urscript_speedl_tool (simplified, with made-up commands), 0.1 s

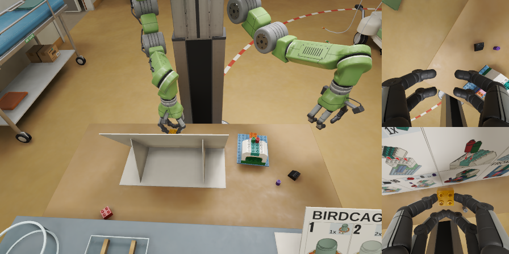R -120 699 649, -1 100 0, -98 -1 20, 25, tips 19 -20 146, 18 21 146, -18 6 146, -18 -4 146. L 439 629 581, 0 100 0, -89 0 -46, 30, tips 18 23 131, 18 -23 131, -18 -23 131, -18 23 130. Base. Camera 802, -5 73 68, 100 7 0

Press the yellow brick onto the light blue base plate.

right: speedl(in_tool([0.016, -0.230, 0.039, 0.00, 0.00, -1.62]), a=5)
right: rq_move(234)
right: set_thumb([0.000, 0.000, 0.000])
right: set_index([0.000, 0.000, 0.000])
right: set_middle([0.000, 0.000, 0.000])
right: set_ring([0.000, 0.000, 0.000])
left: speedl(in_tool([0.000, 0.000, 0.000, 0.00, 0.00, 0.00]), a=5)
left: rq_move(193)
left: set_thumb([0.000, 0.000, 0.000])
left: set_index([0.000, 0.000, 0.000])
left: set_middle([0.000, 0.000, 0.000])
left: set_ring([0.000, 0.000, 0.000])
set_base([0.000, 0.000, 0.00])
